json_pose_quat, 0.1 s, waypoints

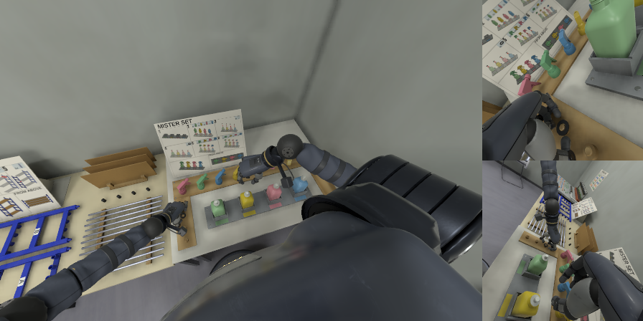R 344 -209 257, 3 4 -100, 49 87 5, 13, tips 14 27 125, 15 67 126, 7 43 74, -10 40 66, -21 39 59. L 451 75 14, 0 0 -100, -71 70 0, 21, tips 17 -22 106, 17 -72 108, 6 -43 75, -10 -41 66, -22 -39 59. Base. Head -31 56. Camera 111 -37 830, 48 -29 -83, -52 -85 0
{"right": {"position": [0.344, -0.209, 0.257], "rotation": [0.011, 0.255, 0.967, 0.024], "gripper": 0.013, "thumb": [0.014, 0.027, 0.125], "index": [0.015, 0.067, 0.126], "middle": [0.007, 0.043, 0.074], "ring": [-0.010, 0.040, 0.066], "little": [-0.021, 0.039, 0.059]}, "left": {"position": [0.451, 0.075, 0.014], "rotation": [0.000, -0.388, 0.922, -0.001], "gripper": 0.021, "thumb": [0.017, -0.022, 0.106], "index": [0.017, -0.072, 0.108], "middle": [0.006, -0.043, 0.075], "ring": [-0.010, -0.041, 0.066], "little": [-0.022, -0.039, 0.059]}, "base": [0.000, 0.000, 0.000], "head": [-0.547, 0.980]}

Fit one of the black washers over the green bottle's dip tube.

{"right": {"rotation": [0.011, 0.259, 0.966, 0.024], "thumb": [0.015, 0.027, 0.125], "middle": [0.006, 0.043, 0.074]}, "left": {"rotation": [-0.001, -0.389, 0.921, 0.002], "gripper": 0.020, "thumb": [0.017, -0.024, 0.106], "index": [0.017, -0.070, 0.108], "ring": [-0.010, -0.040, 0.065], "little": [-0.022, -0.039, 0.060]}, "head": [-0.537, 0.977]}
